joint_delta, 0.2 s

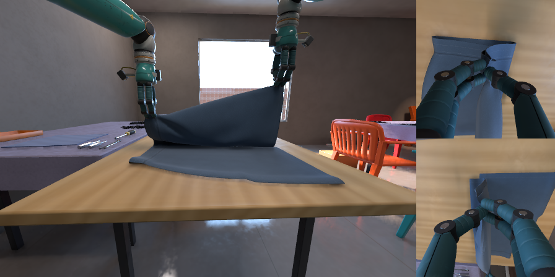R joints 129 53 -74 44 93 -103 -160, 680 -261 234, 9 0 -100, -100 -1 -9, 0, tips 0 -5 144, 12 1 145, -12 3 146. L joints 132 44 -100 48 -67 84 31, 691 160 134, 8 -1 -100, 100 2 8, 0, tips 0 7 146, 12 -7 147, -12 -6 147. Torso joints 355. Base. Head -3 11. Camera 185 -5 151, 98 -5 -20, -5 -100 0

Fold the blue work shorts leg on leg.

R489531508566504508534500t500523486i500483491m500482490 L503517498538494485519500t500473484i500521489m500520490 B500500500
